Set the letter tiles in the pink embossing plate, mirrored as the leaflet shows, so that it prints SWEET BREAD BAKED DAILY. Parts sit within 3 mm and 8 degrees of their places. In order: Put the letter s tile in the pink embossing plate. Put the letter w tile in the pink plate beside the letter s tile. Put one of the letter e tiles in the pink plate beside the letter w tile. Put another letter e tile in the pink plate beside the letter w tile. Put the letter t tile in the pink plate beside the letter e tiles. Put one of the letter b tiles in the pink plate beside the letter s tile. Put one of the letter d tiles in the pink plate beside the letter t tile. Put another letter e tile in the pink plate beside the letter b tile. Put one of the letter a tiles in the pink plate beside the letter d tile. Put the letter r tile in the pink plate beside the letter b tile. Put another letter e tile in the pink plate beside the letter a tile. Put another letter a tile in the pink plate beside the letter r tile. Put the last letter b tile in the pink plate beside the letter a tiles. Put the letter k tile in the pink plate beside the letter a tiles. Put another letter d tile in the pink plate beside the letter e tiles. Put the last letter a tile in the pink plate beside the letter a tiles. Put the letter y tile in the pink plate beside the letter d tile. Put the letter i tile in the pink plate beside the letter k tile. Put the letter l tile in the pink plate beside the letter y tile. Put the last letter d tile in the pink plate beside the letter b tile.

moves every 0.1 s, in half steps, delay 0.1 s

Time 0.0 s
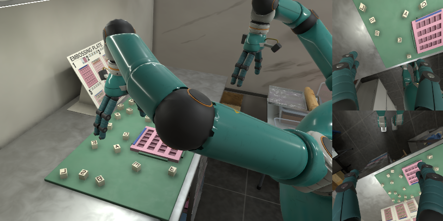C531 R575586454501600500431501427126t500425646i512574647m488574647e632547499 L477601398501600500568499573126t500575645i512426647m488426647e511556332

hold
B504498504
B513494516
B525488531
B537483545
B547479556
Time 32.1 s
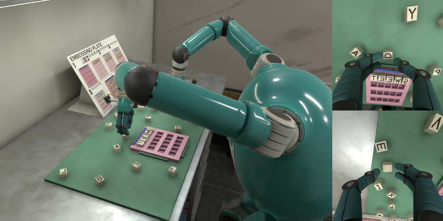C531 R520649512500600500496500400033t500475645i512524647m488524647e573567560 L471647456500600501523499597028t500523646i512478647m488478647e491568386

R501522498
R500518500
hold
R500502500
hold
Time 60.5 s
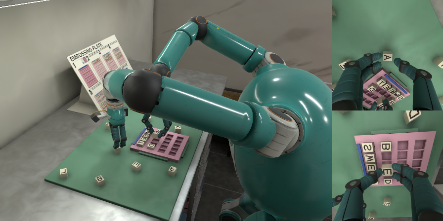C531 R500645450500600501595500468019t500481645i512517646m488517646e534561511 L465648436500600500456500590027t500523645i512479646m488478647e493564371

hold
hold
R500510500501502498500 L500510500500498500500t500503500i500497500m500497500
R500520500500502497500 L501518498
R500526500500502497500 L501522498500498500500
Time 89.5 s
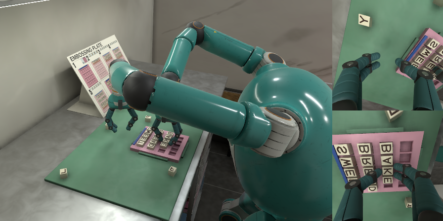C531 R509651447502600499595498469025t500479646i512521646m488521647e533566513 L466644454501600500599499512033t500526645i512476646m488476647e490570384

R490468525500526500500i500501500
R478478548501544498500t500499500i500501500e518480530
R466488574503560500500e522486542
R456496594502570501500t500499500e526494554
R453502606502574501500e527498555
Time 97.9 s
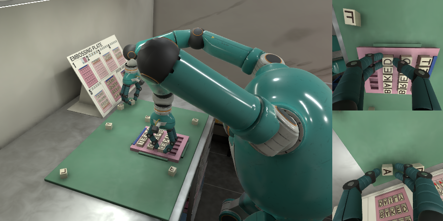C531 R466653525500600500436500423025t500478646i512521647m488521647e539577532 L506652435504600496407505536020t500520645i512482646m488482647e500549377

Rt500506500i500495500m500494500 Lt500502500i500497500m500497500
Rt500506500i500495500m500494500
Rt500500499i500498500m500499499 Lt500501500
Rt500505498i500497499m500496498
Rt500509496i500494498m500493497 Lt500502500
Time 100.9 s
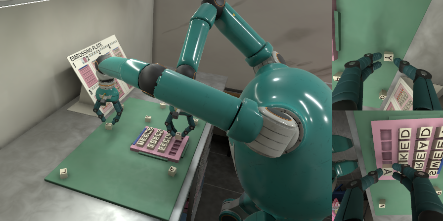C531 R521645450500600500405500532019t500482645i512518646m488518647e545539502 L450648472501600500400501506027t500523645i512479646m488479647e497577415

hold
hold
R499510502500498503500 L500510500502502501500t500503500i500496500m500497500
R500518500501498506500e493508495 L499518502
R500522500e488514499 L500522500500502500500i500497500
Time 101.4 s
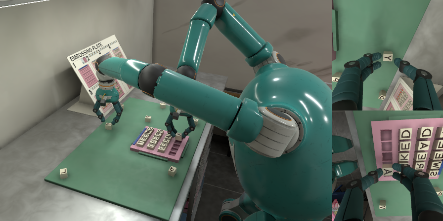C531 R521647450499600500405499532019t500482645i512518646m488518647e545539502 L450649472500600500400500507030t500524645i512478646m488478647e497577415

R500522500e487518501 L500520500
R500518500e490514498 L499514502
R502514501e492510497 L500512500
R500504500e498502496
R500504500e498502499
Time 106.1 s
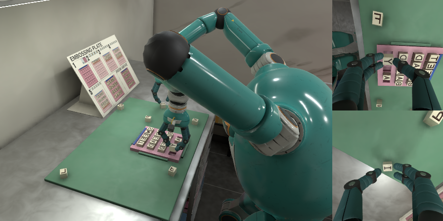C531 R505648520500600500404500471029t500476646i512522647m488522647e565558551 L516646431500600500405500532019t500519645i512483646m488484647e503545372

R497520500 L500522500
R498516499e490500493 L500520500
R500512500e493500495 L500516500
R500506500500498500500 L500510500
R500504500 L500506500
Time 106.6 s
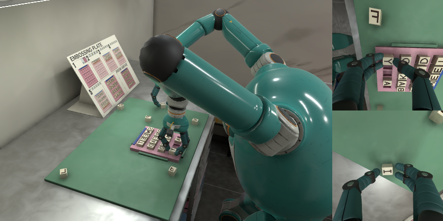C531 R505652520500600500404500471032t500475646i512524647m488524647e563559551 L516651431501600499406501533019t500519645i512483646m488484647e501547374

hold
L500500500
hold
Rt500506500i500495500m500495500 Lt500494498i500505498m500505498
Lt500499500i500501500m500501500
Ri500495500m500495500 Lt500501500i500499500m500499500
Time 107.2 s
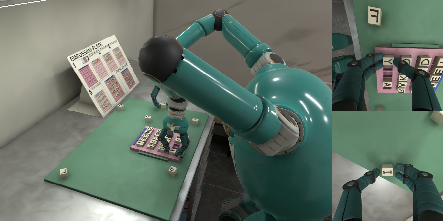C531 R505653520500600500405500470031t500475646i512524647m488523647e563559551 L516652431501600499406501534019t500520645i512483646m488484647e501547374

Rt500506500i500495500m500494500 Lt500503500i500497500m500497500
Rt500506500i500495500m500495500
Rt500501500i500498500m500499500
Rt500505498i500497499m500496498 Li500498500m500498500
Rt500509496i500494497m500493497
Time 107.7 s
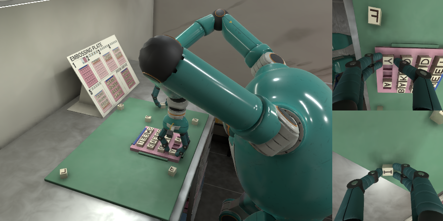C531 R505653520500600500405500470021t500481647i512519647m488519647e563559551 L516651431501600499406501534025t500522645i512480647m488480647e501547374

Rt500512495i500492497m500491497 Li500499500
Ri500492497 Lt500501500
R500494500t500511496i500491498m500491497 L500494500
R500478500i500491497 L500478500
R502466494500502500500 L492468497500504500500m500499500
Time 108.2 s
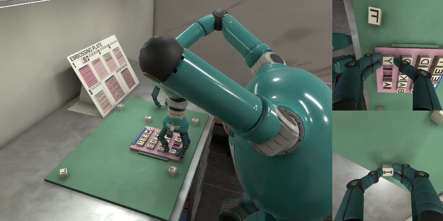C531 R505652520500600500405500470019t500482645i512518646m488518647e563559551 L516651431501600499406501533027t500523645i512479647m488479647e501547374

R505462479500508500500 L477466491500510500500t500499500
R506470460500514500500 L454474485500516500500
R509478438500516500500e488472475 L427488476500524500500
R514488420500518500500e478472465 L407498469500528500500
R515494408500520500500e471472458 L394502463500530500500
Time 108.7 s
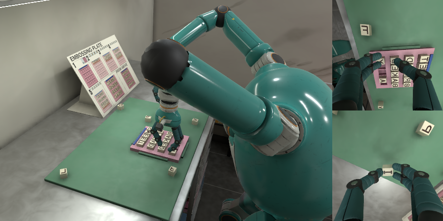C531 R506644512500600500402500478019t500482645i512518646m488518647e564554548 L506644429501600500410501545027t500522645i512479647m488478647e502548364

R516498404498522499500 L391502463499530502500
R516498404498522499500 L390500462499530502500
R517500405498520499500 L390500462499530502500e493526483
R519500403498520499500 L391500463499530502500e492522490
R517500405500520500500 L391500463499530502500e488524499
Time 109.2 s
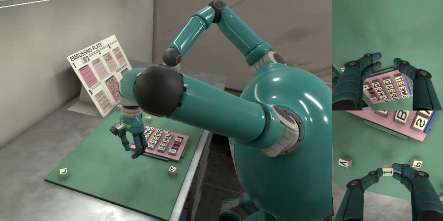C531 R511644485500600500400500499019t500482645i512518646m488518647e553547532 L474644418501600500428501569027t500522645i512479647m488478647e500557354

R517500402499520502500 L389500464500530500500e484530506
R517500402497520500500 L389502464500530500500e484528513
R519502403498522499500 L389506464499530502500
R515504408500522500500e477486418 L393508465499530502500
R516506414500520500500e483486420 L399510466499530502500
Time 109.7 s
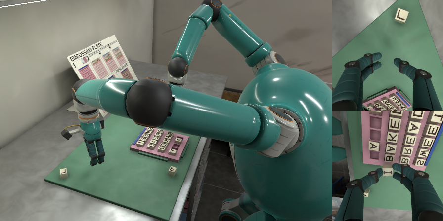C531 R516644461500600500401500517019t500482645i512518646m488518647e546543515 L447645409501600500447501585027t500522645i512479647m488478647e496564357

R514504427498518499500 L415512472500526503500
R511504446497516500500 L438510481500522503500
R506504467497510500500 L464510489499516502500
R502500487500504500500 L483504496
R501500496
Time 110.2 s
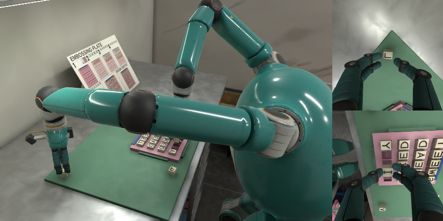C531 R519645444500600500405500532019t500482645i512518646m488518647e543542499 L428648403501600500467500594027t500522645i512479647m488478647e491574366

R500500500 L500500500
hold
R502504501499498502500 L500504500t500503500i500497500m500497499
R503514500501496506500 L500512500
R501520498503494507500 L500520500t500503500i500497500
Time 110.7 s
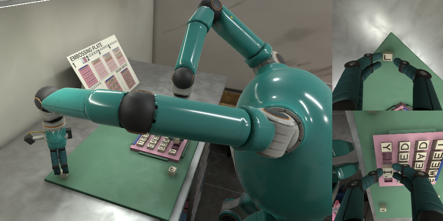C531 R519646444499600500405499532019t500482645i512518646m488518647e542542498 L427648402500600500467500594029t500523645i512478647m488477647e490574366

R501522498 L500520500m500499500
R500520500 L500516500
R500516500 L500512500
R500510500 L500508500
R500506500 L500504500
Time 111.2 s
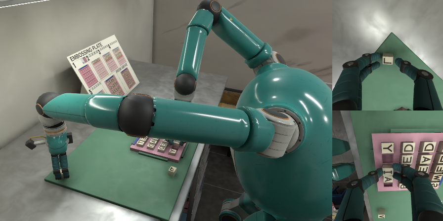C531 R519651444497600501404497529019t500482645i512518646m488518647e541543496 L427653402500600500467500594033t500525645i512476647m488476646e490576366

hold
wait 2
Rt500506498i500495499m500495499 Lt500495500i500505500m500504500
Rt500501500i500499500m500499500
Rt500499500i500501500m500501500 Li500505500m500504500
Rt500497500i500503500m500503500 Lt500495500i500505500m500504500
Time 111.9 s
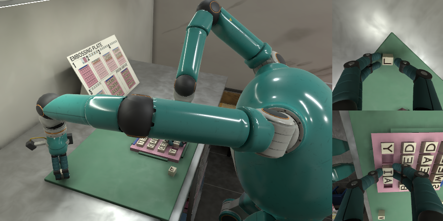C531 R519651444497600501404497529020t500482646i512519647m488519647e541543496 L427653403500600500467500594027t500522645i512478647m488478646e490576366

Lt500495500i500505500m500504500
Lt500498500i500505500m500504500
Rt500498500 Li500502500m500501500
Lt500494498i500504498m500503499
Lt500490496i500507497m500506498
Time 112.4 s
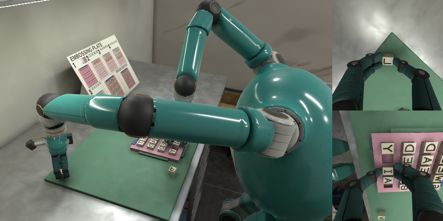C531 R519651444497600501404497529026t500478646i512522647m488521647e541543496 L427653402500600500467500594021t500520646i512482647m488481647e490576366

Lt500488495i500509496m500507497
R500492500 L500494500t500489496
R500478500 L500480500i500509497m500508497
R494468505500496500500e514484512 L508466503500496500500
R483468517500486500500 L525462510500490500500m500508498
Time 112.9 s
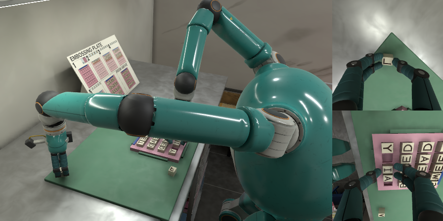C531 R519648444497600501404497529027t500477646i512522647m488521647e542543497 L427650402500600500467500594019t500518645i512482646m488482646e490576366

R468476536501474498500 L548468519500482500500
R447488558501464498500 L573476529500476500500
R431498574501458498500 L593486538500472500500
R424500581503458500500e494538564 L604494543500470500500e524456473
R421500586503456500500e497538557 L611498543503470500500e522458479
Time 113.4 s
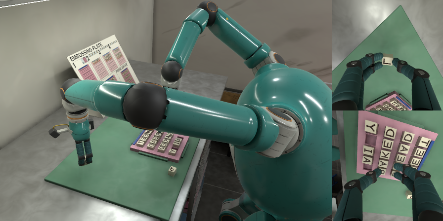C531 R504644460498600501400498496027t500477646i512522647m488521647e541549513 L448644411499600499446500584019t500518645i512482646m488482646e496563357

R422500584501456498500e496540551 L613500544503470500500e520464489
R423502586501456498500e495544545 L611502543501470498500e516468499
R419500588502456501500e493542534 L613500544501470498500
R421500586502456501500e492542526 L613500544501470498500
R421500586502456501500e487544518 L614500546501470498500
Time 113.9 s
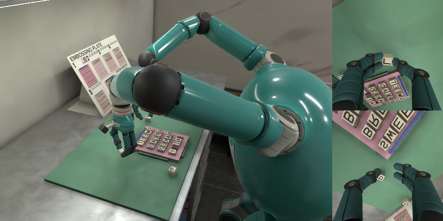C531 R483644482499600500410499457027t500477646i512522647m488521647e540560524 L479644422499600500425499566019t500518645i512482646m488482646e500554357

R422504587501456498500e486550510 L613500544500470497500
R421506586501456498500e479552495 L612502546501470498500
R424510581502456501500 L608504544501470498500
R430514576502458501500 L602506539501470498500
R440510565502460501500 L586504533501472498500
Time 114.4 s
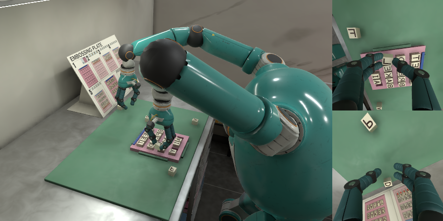C531 R462646504500600500434500425027t500477646i512522647m488521647e534575523 L508645433499600500410499544019t500518645i512482646m488482646e502546371

R454510548500466500500 L565504526501476498500
R471508531500476500500 L540504516501484498500
R485504514502488501500 L517502507501492498500
hold
L500500500
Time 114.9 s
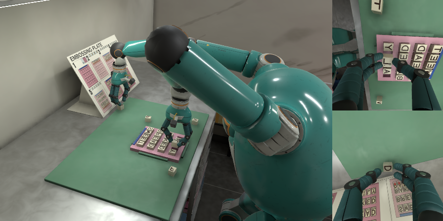C531 R455647512500600499449499414027t500477646i512522647m488521647e529584515 L518645437500600500405500532019t500518645i512482646m488482646e503543378

hold
R498504499t500497500i500503500m500503500 L498504499
R498512499500504500500 L497514500498496496500
R498518499500506500500 L497520500497494493500
R498520499 L497522500
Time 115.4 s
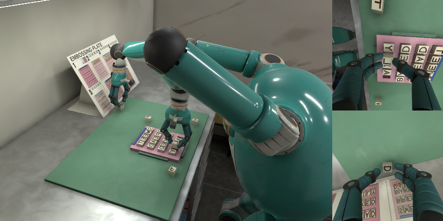C531 R455649512500600500447500415031t500475646i512524647m488524647e529584515 L518647437502600499405502530019t500518645i512482646m488482646e503544378

R500518500 L500520500
R501514498 L500516500
R500508500 L500512500
hold
hold
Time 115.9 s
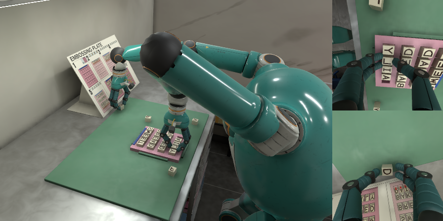C531 R455652512500600500446500416033t500474646i512524647m488524647e529586515 L518651437503600499404503529019t500518645i512482646m488482646e501547380

hold
Rt500506500i500494500m500494500 Lt500494498i500505498m500505498
Lt500499500i500501500m500501500
Rt500506500i500494500m500494500 Lt500501500i500499500m500499500
Rt500506500i500494500m500494500 Lt500502500i500497500m500497500
Rt500501500i500494500m500494500 Lt500502500
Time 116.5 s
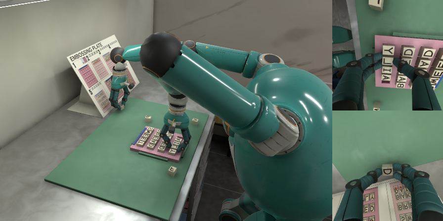C531 R455652512500600500446500416021t500480646i512519647m488519647e529586515 L518651437503600499404503529023t500520646i512481647m488480647e501547381

Rt500503499i500498499m500497499
Rt500508497i500495498m500495498
Rt500513495i500493497m500493497
R500496500t500513495i500492497m500492497 L500494500
R500480500i500491497m500490497 L500480500500498500500t500501499e509486494
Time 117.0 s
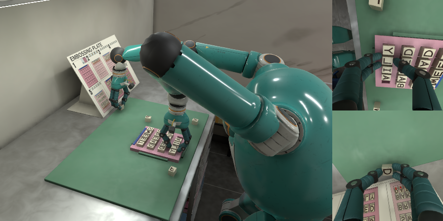C531 R455652512500600500446500416019t500481646i512518647m488517647e529586515 L518651437503600499404503529025t500521645i512479647m488479646e501547381

R505466493500494500500t500512496 L500470497t500501500e513480485
R519462484500480500500 L497468493
R538470470501464498500e525446542 L496474485500500500500
R554476454502452501500 L490484476
R571488440500444500500 L489496470500500503500
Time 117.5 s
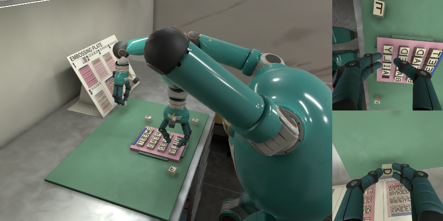C531 R462644506500600501468501405019t500482646i512518647m488517647e534575523 L516644434503600499404503528026t500522645i512479647m488479646e503543374

R584494429498436499500 L485502465
R592496420498432499500e530462533 L483500461
R597500417500432500500e527464524 L483500461
R599500418500434500500e520474516 L485500465500500503500
R600500416500432497500e514476507 L489502473
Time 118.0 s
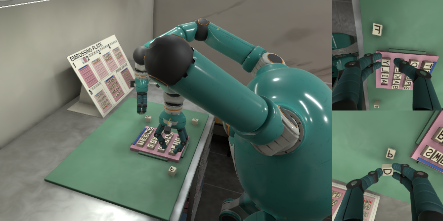C531 R487643485499600501528501404019t500482646i512518647m488517647e542565532 L512644425501600500404501528026t500522645i512479647m488479646e505544363

R599502418500432497500e505484496 L494502484e499512477
R599500418500432497500e500486490 L496498492e498508486
R597504417498432499500e493488483 Le499504494
R591506422498432499500e487494474
R585506430501434498500e485494470
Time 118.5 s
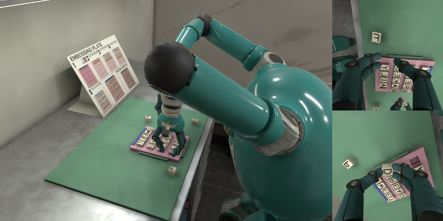C531 R511644466499600500575501434019t500482646i512518647m488517647e542561530 L511644422501600500404501528026t500522645i512479647m488479646e505546359

R564504447500446500500
R541506465498460499500
R521502483498478499500
hold
hold
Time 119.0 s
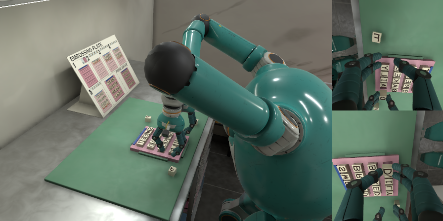C531 R523645456499600500594501467019t500482646i512518647m488517647e539561524 L511644422500600500404500528026t500522645i512479647m488479646e505546359

R498500499501500498500
hold
R500500500
R500502500
R500510500497500498500
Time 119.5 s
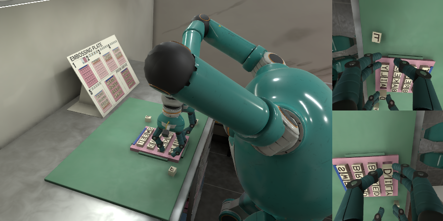C531 R523645456500600500594500467019t500482646i512518647m488517647e539561524 L511644422500600500404500528026t500522645i512479647m488479646e505546359

R500520500496500495500
R500522500
R500522500
R501518498
R498514499
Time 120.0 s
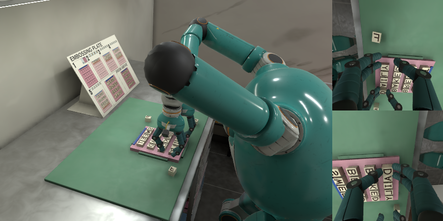C531 R523650455502600499594498467019t500482646i512518647m488517647e538565524 L511644422500600500404500528026t500522645i512479647m488479646e505546359

R500508500
hold
hold
Rt500509497i500493498m500492497
Rt500503499i500498499m500497499
Rt500499500i500501500m500501500
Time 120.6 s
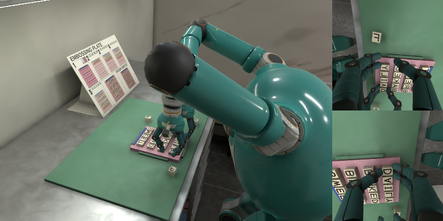C531 R523651455502600499594498467019t500481646i512518647m488517647e537566524 L511644422500600500404500528026t500522645i512479647m488479646e505546359

Rt500498500i500502500m500502500
Rt500497500i500503500m500503500
Rt500497500i500503500m500503500
hold
Rm500502500
